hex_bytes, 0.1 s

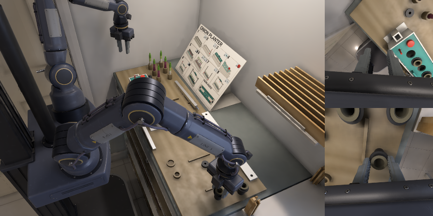R 202 789 415, 0 100 0, 61 0 -79, 34. L -198 640 1113, -1 100 0, 91 0 -40, 32. Base. Camera 854, 0 69 73, 100 0 0

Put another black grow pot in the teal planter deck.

800800800800800800FCE800800800800800800B6A800800800
